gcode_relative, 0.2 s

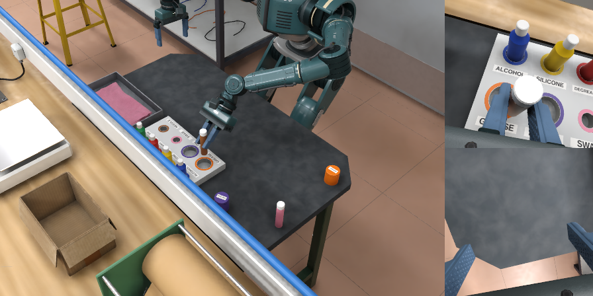R 411 -235 165, 8 9 -99, 100 0 8, 110. L 643 228 102, 70 3 -71, 4 -100 0, 21. Base. Camera 1327 1142 1212, -45 -54 -71, -76 65 -1

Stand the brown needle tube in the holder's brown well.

T2 G91 G1 X1.1 Y-32.8 Z0.3 A0.0 B0.0 C-2.6 S18.8
